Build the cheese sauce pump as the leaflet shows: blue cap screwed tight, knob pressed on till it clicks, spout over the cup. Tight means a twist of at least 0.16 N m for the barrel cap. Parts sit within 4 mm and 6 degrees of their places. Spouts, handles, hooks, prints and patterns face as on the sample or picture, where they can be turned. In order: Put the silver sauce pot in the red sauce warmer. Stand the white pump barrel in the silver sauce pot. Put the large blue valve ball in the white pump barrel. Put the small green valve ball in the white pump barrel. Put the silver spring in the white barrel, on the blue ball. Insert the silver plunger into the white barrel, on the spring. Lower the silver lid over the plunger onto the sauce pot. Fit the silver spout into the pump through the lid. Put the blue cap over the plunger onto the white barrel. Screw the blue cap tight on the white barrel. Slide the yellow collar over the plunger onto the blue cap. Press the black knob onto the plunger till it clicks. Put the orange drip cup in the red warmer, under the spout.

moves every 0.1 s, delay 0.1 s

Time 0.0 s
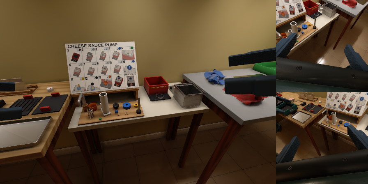C532 R537523302423536553556497583110e618567273 L436538307564540566570506429110e382589263 E507532

hold
R500498500 L500498500
R500494500e500494500 L500494500e500494500
R500488500e500488499 L500488500e501488500
R500482500e500482499 L500482500e501482500
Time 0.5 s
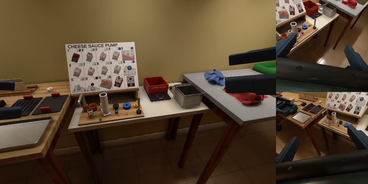C532 R537522302423536553556497583110e618567273 L436538307564540566570506429110e382589263 E507532

R500477500e500477501 L500477500e499477500
R500472500e500472503 L500472500e496471501
R500474500e500474502 L500474500e497473501
R500478500e500478500 L500478500e499478500
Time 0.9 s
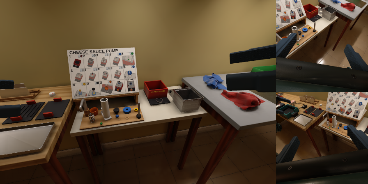C532 R537521302423536553556497583110e618567274 L436536307564540566570506429110e381588263 E507532

R500480500e500480500 L500480500e501480500
R500479500e500479500 L500479500e500479500
R500480500e500480500 L500480500e500480500
R500481500e500481499 L500481500e501481500
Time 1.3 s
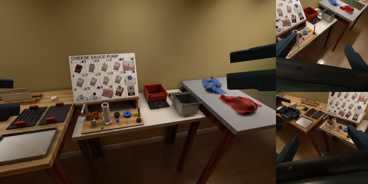C532 R537521302423536553556497583110e618566274 L436536307564540566570506429110e381587263 E507532

R500480500e500480499 L500480500e501481500
R500479500e500479500 L500479500e501480500
R500477500e500478500 L500478500e500478500
R500477500e500477500 L500478500e499477500
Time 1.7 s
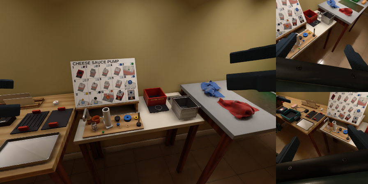C532 R537521302423536553556497583110e618567274 L436536307564540566570506429110e381588263 E507532

R500480500e500480500 L500480500e500480500
R500480500e500481500 L500480500e500480500
R500480500e500480500 L500480500e500480500
R500481500e500481499 L500481500e501481500
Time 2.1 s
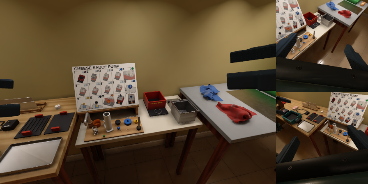C532 R537521302423536553556497583110e618566274 L436536307564540566570506429110e381588263 E507532

R500485500e500485497 L500485500e504486499
R500491500e500491497 L500491500e505492499
hold
L500499500
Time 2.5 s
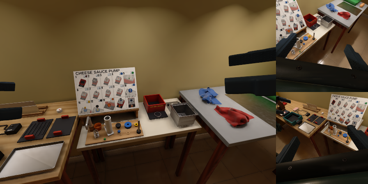C532 R537523302423536553556497583110e618567273 L436538307564540566570506429110e382589263 E507532

hold
R500499500
hold
B502500502
B509498510
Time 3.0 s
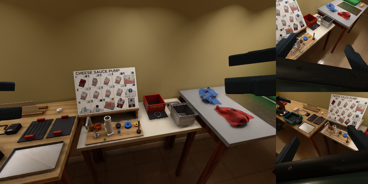C532 R537523302423536553556497583110e618567273 L436538307564540566570506429110e382588263 E507532

B520496523
B532494538
B543492551
B552491561
